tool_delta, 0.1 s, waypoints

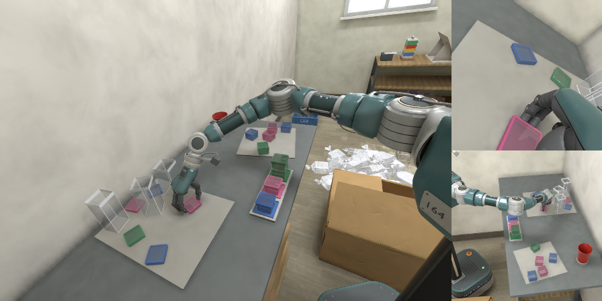R -201 553 508, 2 100 -3, -69 -1 -72, 49, tips 15 15 124, 24 79 125, 6 80 125, -10 40 63, -21 39 57. Base. Camera 577, -7 56 83, 99 13 0

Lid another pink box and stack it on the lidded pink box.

R498466488500501501485t504544485i498476495m499477493r500500498l501500499 B500500500
